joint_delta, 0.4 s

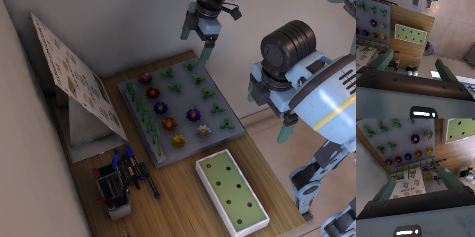R joints 61 70 -37 118 75 -96 41, 430 -389 339, 30 1 -95, 4 100 2, 110. L joints 114 5 -78 79 -78 105 -103, 432 -26 467, 0 0 -100, 0 100 0, 110. Torso joints 508. Base. Camera 812 362 1178, -24 -53 -81, -91 41 -1

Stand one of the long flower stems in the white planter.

R532471472510478499508500 L498500499500500499500500 B500500500
